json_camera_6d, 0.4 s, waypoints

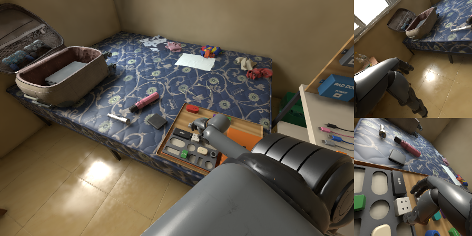R 117 87 776, 0 65 76, -44 -68 59, 57, tips 17 10 124, 27 83 125, 6 83 124, -13 40 66. L -573 295 261, 0 64 77, 62 60 -51, 96, tips 17 13 122, 29 -106 123, 6 -107 125, -18 -107 121. Base. Head -38 50. Camera 723, 0 -64 -76
{"right": {"position": [0.117, 0.087, 0.776], "rotation": [-0.897, 0.336, -0.286, -0.442, -0.679, 0.586], "gripper": 0.057, "thumb": [0.017, 0.010, 0.124], "index": [0.027, 0.083, 0.125], "middle": [0.006, 0.083, 0.124], "ring": [-0.013, 0.040, 0.066]}, "left": {"position": [-0.573, 0.295, 0.261], "rotation": [0.787, -0.472, 0.397, 0.616, 0.602, -0.507], "gripper": 0.096, "thumb": [0.017, 0.013, 0.122], "index": [0.029, -0.106, 0.123], "middle": [0.006, -0.107, 0.125], "ring": [-0.018, -0.107, 0.121]}, "base": [0.000, 0.000, 0.000], "head": [-0.664, 0.871]}

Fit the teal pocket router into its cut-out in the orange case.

{"right": {"position": [0.177, 0.026, 0.828], "rotation": [-0.995, -0.072, 0.072, 0.101, -0.760, 0.642], "gripper": 0.057, "thumb": [0.017, 0.009, 0.124], "index": [0.027, 0.084, 0.125], "middle": [0.006, 0.083, 0.124], "ring": [-0.013, 0.040, 0.066]}, "left": {"position": [-0.573, 0.295, 0.261], "rotation": [0.787, -0.472, 0.397, 0.617, 0.602, -0.507], "gripper": 0.096, "thumb": [0.017, 0.013, 0.122], "index": [0.029, -0.106, 0.123], "middle": [0.006, -0.107, 0.125], "ring": [-0.018, -0.107, 0.121]}, "base": [0.000, 0.000, 0.000], "head": [-0.663, 0.871]}
